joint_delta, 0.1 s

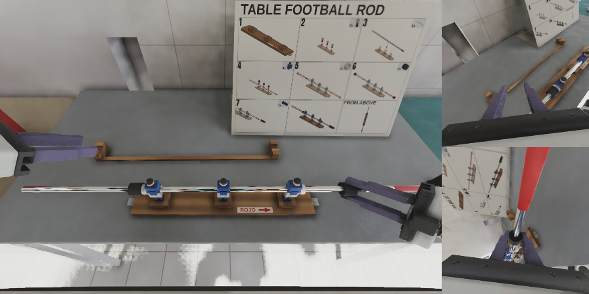R joints -36 37 31 106 -65 63 30, 369 -336 888, 61 71 -35, -50 1 -87, 33. L joints -19 57 30 127 -100 70 -15, 432 332 988, 58 -40 -71, -57 -82 0, 48. Torso joints 389. Base. Head 0 52. Camera 145 0 1351, 62 0 -79, 0 -100 0

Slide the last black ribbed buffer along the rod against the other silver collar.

R485480456574453436536490 B500500500 E500500
